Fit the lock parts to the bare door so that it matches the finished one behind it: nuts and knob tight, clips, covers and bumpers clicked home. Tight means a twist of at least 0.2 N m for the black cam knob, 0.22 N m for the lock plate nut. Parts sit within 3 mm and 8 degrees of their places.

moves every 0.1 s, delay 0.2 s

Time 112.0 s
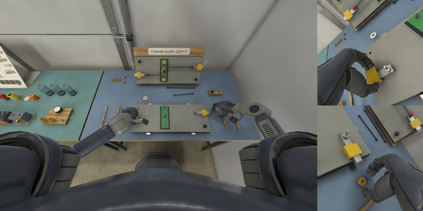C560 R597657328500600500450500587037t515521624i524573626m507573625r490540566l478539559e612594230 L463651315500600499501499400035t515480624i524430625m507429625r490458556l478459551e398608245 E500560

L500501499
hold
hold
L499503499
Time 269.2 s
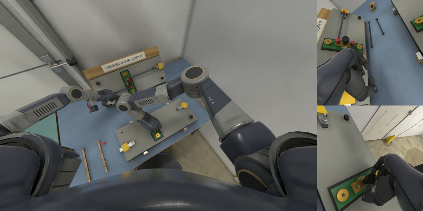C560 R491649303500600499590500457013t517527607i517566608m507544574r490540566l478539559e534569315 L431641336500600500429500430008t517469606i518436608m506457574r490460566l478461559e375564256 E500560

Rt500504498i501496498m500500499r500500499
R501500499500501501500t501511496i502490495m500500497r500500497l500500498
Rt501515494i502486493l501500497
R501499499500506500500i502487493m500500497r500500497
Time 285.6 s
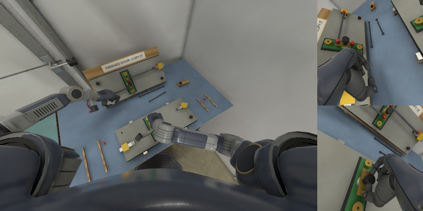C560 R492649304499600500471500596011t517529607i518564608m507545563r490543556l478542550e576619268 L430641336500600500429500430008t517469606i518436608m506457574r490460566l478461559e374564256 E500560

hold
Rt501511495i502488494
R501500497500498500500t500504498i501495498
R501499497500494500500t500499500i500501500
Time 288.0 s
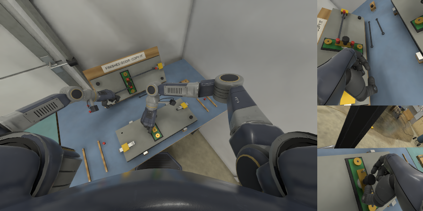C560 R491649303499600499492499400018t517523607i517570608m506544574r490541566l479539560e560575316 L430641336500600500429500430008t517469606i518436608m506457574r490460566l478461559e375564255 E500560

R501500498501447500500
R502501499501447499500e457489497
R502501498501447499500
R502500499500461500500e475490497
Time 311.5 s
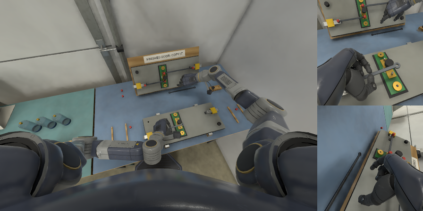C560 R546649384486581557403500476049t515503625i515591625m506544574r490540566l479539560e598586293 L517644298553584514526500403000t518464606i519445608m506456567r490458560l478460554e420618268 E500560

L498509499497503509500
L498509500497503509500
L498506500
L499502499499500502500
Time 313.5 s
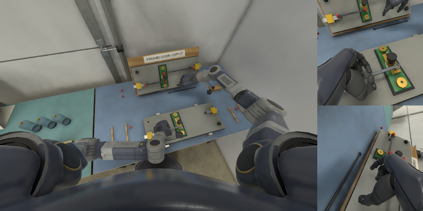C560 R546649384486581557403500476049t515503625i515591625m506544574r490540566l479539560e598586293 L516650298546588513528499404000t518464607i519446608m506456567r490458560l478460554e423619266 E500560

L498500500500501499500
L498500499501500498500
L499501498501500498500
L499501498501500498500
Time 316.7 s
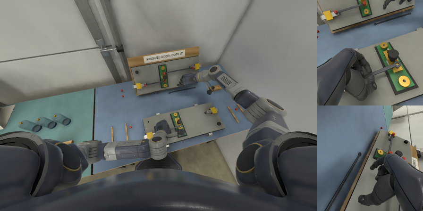C560 R546649384486581557403500476049t515503625i515591625m506544574r490540566l479539560e598586293 L516653299541591507529495404000t519464606i519445608m506456567r490458560l478460554e425621264 E500560

L500497498504500498500
L500498498502501498500t500497499i500503499l501500500
L501499500500501500500m500501501r500501501l501501501
L501501500499500502500m500501502r500501502l501501502
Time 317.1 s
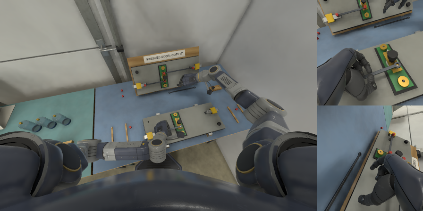C560 R546649384486581557403500476049t515503625i515591625m506544574r490540566l479539560e598586293 L516652299543589512528499404000t518464606i519445608m506455565r490458558l478459553e424620266 E500560

L500501499499499503500
L500501499500499503500
L499501499
L498501499
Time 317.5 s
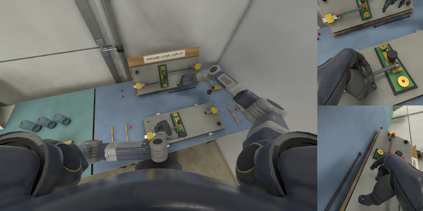C560 R546649384486581557403500476049t515503625i515591625m506544574r490540566l479539560e598586293 L516652299540591511529499404000t518464606i519445608m507456567r490459560l479460554e427621264 E500560

L498501499500501500500
L498500499500501501500
L499500498500501501500
hold
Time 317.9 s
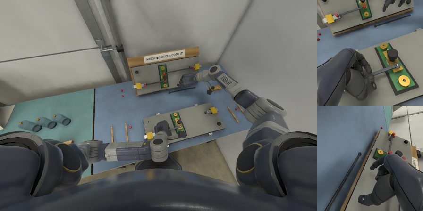C560 R546649384486581557403500476049t515503625i515591625m506544574r490540566l479539560e598586293 L516653299539591511528499404000t518464607i519445609m507456567r490459560l479460554e426621264 E500560

L501500498499501500500
L501500499499501501500
L501500499
L501500500
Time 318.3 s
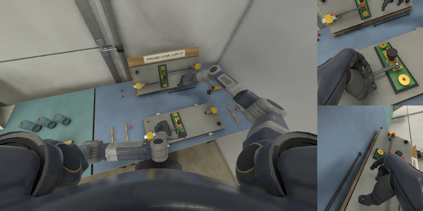C560 R546649384486581557403500476049t515503625i515591625m506544574r490540566l479539560e598586293 L516653298538592509527499404000t518464607i519445609m507456567r490459560l479460554e427621264 E500560

L500499500500499501500
L500500500500498501500
L499501499500499501500
L498501499500500502500
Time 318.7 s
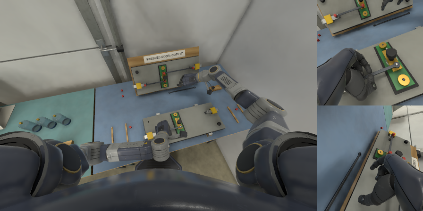C560 R546649384486581557403500476049t515503625i515591625m506544574r490540566l479539560e598586293 L516653299537592510528499404000t518464607i519445609m507456567r490459560l479460554e428622262 E500560

hold
hold
hold
L500500499501500503500
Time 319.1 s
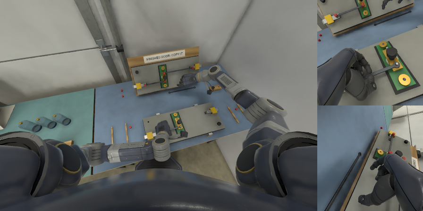C560 R546649384486581557403500476049t515503625i515591625m506544574r490540566l479539560e598586293 L516654299535593510528499404000t518464607i519445609m507456567r490459560l479460554e429622262 E500560

L500500499502499506500
L500500498501499504500
hold
hold
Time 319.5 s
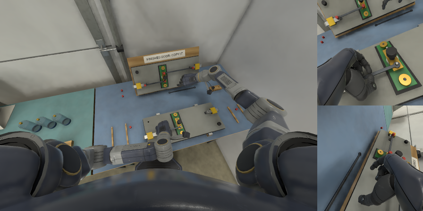C560 R546649384486581557403500476049t515503625i515591625m506544574r490540566l479539560e598586293 L516654299530595511529502404000t518464607i519445609m507456567r490459560l479460554e432624259 E500560

hold
hold
Lt500498499i500502498
Lt500499500i500501500
Lt500501500i500499500
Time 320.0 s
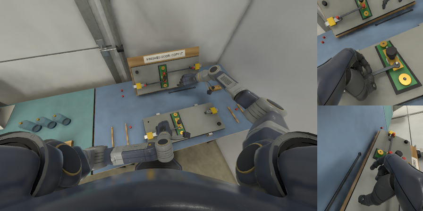C560 R546649384486581557403500476049t515503625i515591625m506544574r490540566l479539560e598586293 L516654299530595511529502404000t518464607i519445609m507456567r490459560l479460554e432624259 E500560

Lt500502500i500498500
Lt500504500i500496500
Lt500508500i499490500m500500502r500500502l500500502
Lt500505500m500500505l500501503
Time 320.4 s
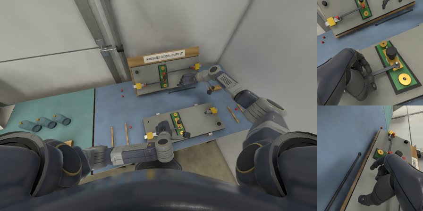C560 R546649384486581557403500476049t515503625i515591625m506544574r490540566l479539560e598586293 L516654299530595511529502404001t518466607i519443609m507456567r490459560l479460554e432624259 E500560

Li499494499m500500505r500500503l500501504
Lm500500504
Lm500500502r500500502
Lm500500502r500500502l500500501
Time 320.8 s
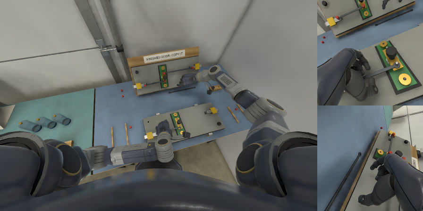C560 R546649384486581557403500476049t515503625i515591625m506544574r490540566l479539560e598586293 L516654299530595511529502404010t518471607i518435608m507457573r490459563l479461559e432624259 E500560

L499497499
L499494499r500501501
L499489499r500501501
L499486499
L499491499
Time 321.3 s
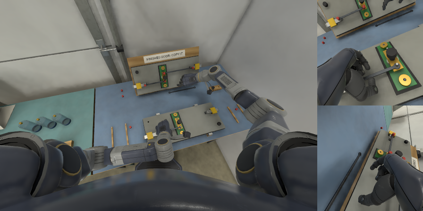C560 R546649384486581557403500476049t515503625i515591625m506544574r490540566l479539560e598586293 L516651299530595511529502404010t518471607i518435608m507457574r490459565l478461559e433624258 E500560

L499497499
hold
hold
hold
Lt500503504i499496506m499500504
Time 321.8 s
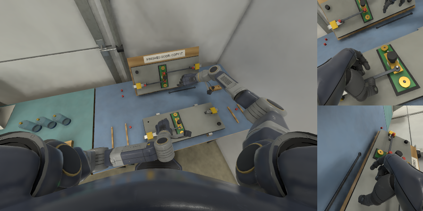C560 R546649384486581557403500476049t515503625i515591625m506544574r490540566l479539560e598586293 L516649299530595511529502404010t518471607i518435608m507457574r490460566l478461559e434624257 E500560

Lt500513513i500484515m499495522
Lt500528518i500470517m498478542
Lt499532513i506468510m499446545
Lt499528504i505477502m500448529
Lt498515499i506489499m503459510
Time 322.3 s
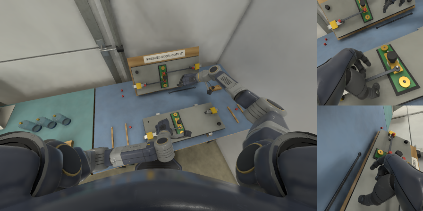C560 R546649384486581557403500476049t515503625i515591625m506544574r490540566l479539560e598586293 L516649299530595511529502404059t518496624i518406626m504437616r490460566l478461559e433624257 E500560

Lt498508498i503496499m502481500
hold
hold
hold
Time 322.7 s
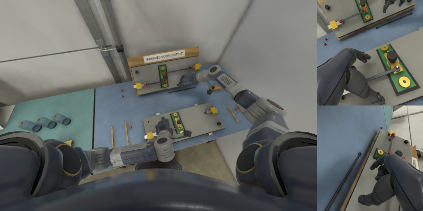C560 R546649384486581557403500476049t515503625i515591625m506544574r490540566l479539560e598586293 L516649299530595511529502404096t515511623i524397625m506395626r490460566l478461559e433624257 E500560

hold
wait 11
R500507499 L497490500t500492502i500502500m500503500
R501514500 L493482503500501501500t500482502i500511500m500512500
R501517500 L486484508m500512500
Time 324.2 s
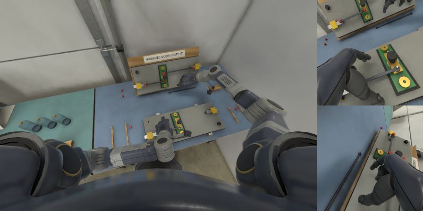C560 R546650384486581557403500476049t515503625i515591625m506544574r490540566l479539560e597587293 L515647299530595511529502404096t515511623i524397625m506394625r490460566l478461559e434624257 E500560

R501516500 L478489515501502501500t500488500i500507499m500512500
R500510499 L471493527502500502500t500490500i500508499m500512500e475491518
L468495538502498503500t500487500i500512500m500512500
L469497546501495504500t500487500i500512500m500512500
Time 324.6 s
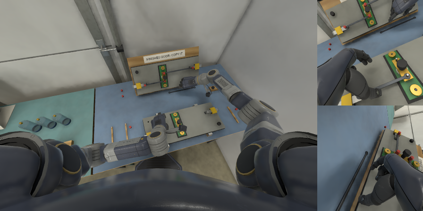C560 R547657385486581557403500476049t515503625i515591625m506544574r490540566l479539560e594590294 L507642307528595512528504404068t515493625i524409625m506410625r490460566l478461559e427622262 E500560

L471499551501493504500t500489500i500512500m500512500
L471500552501493504500t500491500i500512500m500512500e498496511
L470499552501493503500t500492500i500512500m500512500e494492519
L465499549501496503500t500499500i500501500m500502500
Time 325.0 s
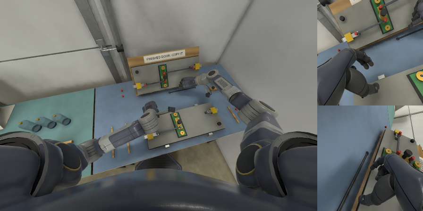C560 R547656385486581557403500476049t515503625i515591625m506544574r490540566l479539560e594590294 L493642329521597515535507407038t515479625i524425625m506425625r490460566l478461559e424620266 E500560

L460500543501499504500t501493498i500503499m500504499r500500499l501500499
L452499535501504504500t500499500i500501500m500501500r500500501l501500500e473488500
L445499527501509503500t500494498i500506499m500505499r500500499e464485491
L440499523501515504500t500491498i499507499m500506499r500500497l500500498e457480485
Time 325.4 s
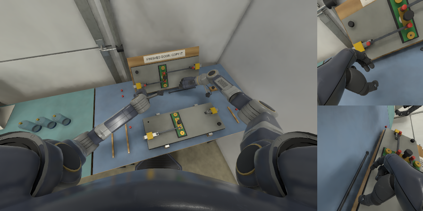C560 R547657384486581557403500476049t515503625i515591625m506544574r490540566l479539560e594590293 L476641348515598516536510407026t516472624i524431625m506431625r490460565l479461559e416615269 E500560

L439500521500521505500t500501500i500499500m500501500r500500501l500500501e453471487
L441500521500525505500t500498500i499500500m500501500r500500501l500499500e451460493
L445500521500528505500t500506502i501498501m500498501r500500502l500500502
L454500522500527505500
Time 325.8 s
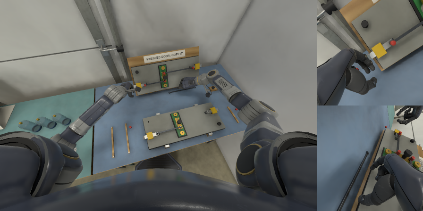C560 R547656385486581557403500476049t515503625i515591625m506544574r490540566l479539560e595590294 L450642359513598512506511401021t515470623i523433625m506434625r490460565l479461559e396603265 E500560

L464499524501524505500
L471502528501522505500
R501499499 L475507534501521505500
L481513534501518505500
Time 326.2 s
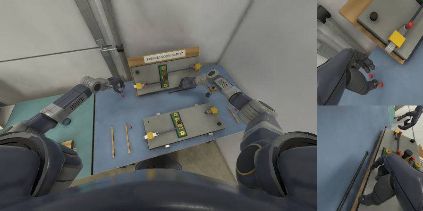C560 R547656385486581557403500476049t515503625i515591625m506544574r490540566l479539560e595590294 L432643370508599508468510406024t515473625i524434625m506434625r490460566l479461560e385583272 E500560

L490520524501512503500
L496525513500506502500
L499525504500503501500
L500519499
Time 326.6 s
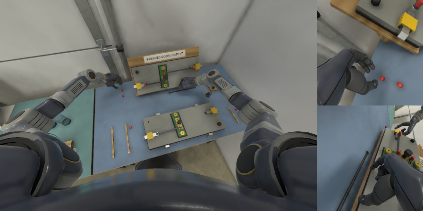C560 R547657384486581557403500476049t515503625i515591625m506544574r490540566l479539560e595590293 L426651382505600507450508414024t515473625i524434625m506434625r490460566l479461560e392585282 E500560

L500509498
hold
hold
hold
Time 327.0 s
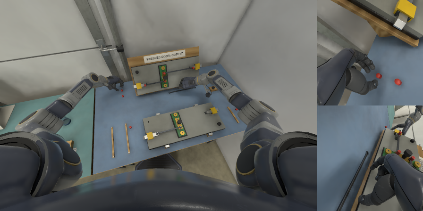C560 R547656384486581557403500476049t515503625i515591625m506544574r490540566l479539560e595590293 L426656382505600507449508414024t515473625i524434625m506434625r490460566l479461560e394589283 E500560

hold
L501499499
hold
L501498499
hold
L501499498
hold
R500503498
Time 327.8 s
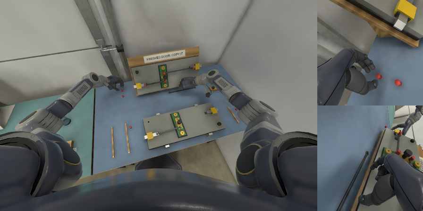C560 R547656384486581557403500476049t515503625i515591625m506544574r490540566l479539560e595590293 L426656382505600507449508414024t515473625i524434625m506434625r490460566l479461560e394588283 E500560

R499508498 L500499499
R499510498
R500510499
R500508499
